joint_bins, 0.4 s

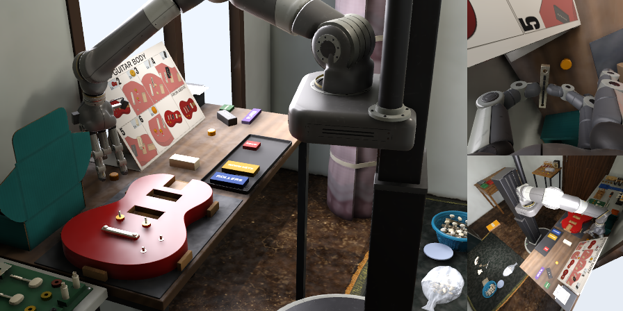R joints 27 69 51 83 125 -65 103, 738 11 78, 16 -12 -98, -76 62 -21, 9, tips 0 -20 157, 30 108 170, 0 13 159, -30 95 176. Torso joints 842. Base. Camera -62 1448 855, 24 -86 -45, -97 -25 -3

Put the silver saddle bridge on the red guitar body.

152 112 140 177 89 161 101 0 128 128 128 128 128 128 128 128 128 128 128 128 128 128 128 128
